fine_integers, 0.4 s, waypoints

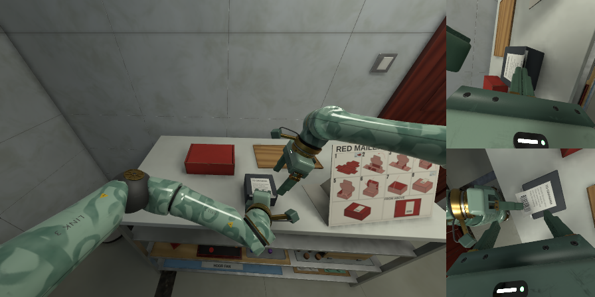R 488 -172 993, -1 31 -95, 98 -16 -6, 92. L 481 -141 898, 78 -36 -51, -54 3 -84, 0. Base. Head 1 38. Camera 161 2 1364, 79 2 -61, 2 -100 0
48806,-17199,99287,-22081,-18556,-2830,9182,48122,-14084,89760,-14916,18851,-12147,33,0,0,0,204,6547

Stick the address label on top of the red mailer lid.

48856,-17219,99285,-22080,-18553,-2827,9181,49531,-13803,97204,-16284,19955,-11002,0,-1,-3,1,206,6547
